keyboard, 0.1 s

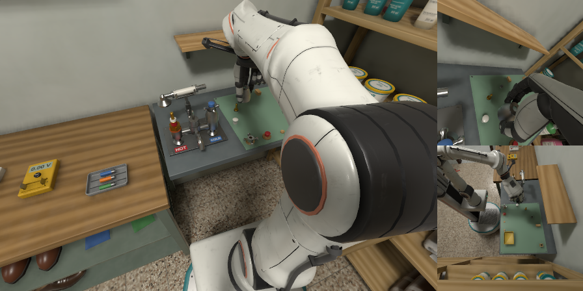R 100 391 618, 0 100 -1, 45 1 90, 44, tips 21 32 176, 34 96 178, 9 98 178, -15 60 80, -31 59 73. Base. Head -17 49. Camera 1416, 0 75 66, 100 0 0

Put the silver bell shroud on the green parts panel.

> d12 f19 w5 x15
